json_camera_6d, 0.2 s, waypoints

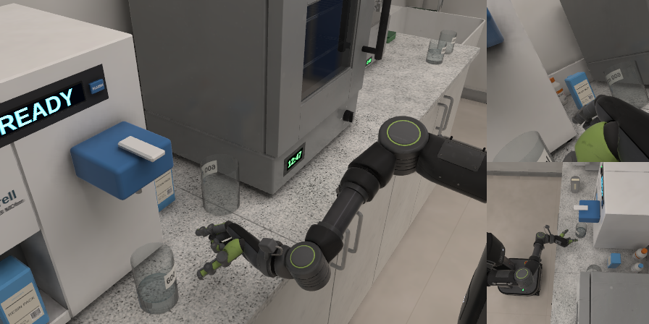R -80 170 878, -92 37 11, -15 -61 78, 61, tips 16 -3 113, 17 99 109, 6 50 71, -12 46 63, -26 44 58. Camera 747, -1 -83 -56
{"arm": {"position": [-0.080, 0.170, 0.878], "rotation": [-0.354, -0.704, -0.615, -0.153, -0.606, 0.781], "gripper": 0.061, "thumb": [0.016, -0.003, 0.113], "index": [0.017, 0.099, 0.109], "middle": [0.006, 0.050, 0.071], "ring": [-0.012, 0.046, 0.063], "little": [-0.026, 0.044, 0.058]}}

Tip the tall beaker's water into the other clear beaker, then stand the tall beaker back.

{"arm": {"position": [-0.085, 0.183, 0.885], "rotation": [-0.347, -0.748, -0.565, -0.152, -0.550, 0.821], "gripper": 0.060, "thumb": [0.016, -0.002, 0.113], "index": [0.016, 0.100, 0.109], "middle": [0.006, 0.050, 0.071], "ring": [-0.012, 0.046, 0.063], "little": [-0.025, 0.044, 0.058]}}
